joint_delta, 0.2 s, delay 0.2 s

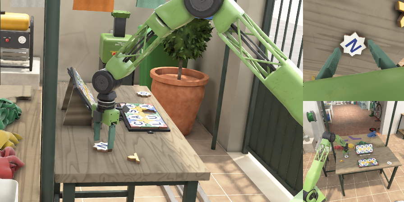R joints -16 46 95 0 39 118, 882 240 28, 0 0 -100, -98 21 0, 78. Torso joints 617. Base. Camera -202 1450 699, 56 -77 -29, -79 -61 9

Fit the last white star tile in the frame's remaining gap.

R501509504506485492478 B500500500
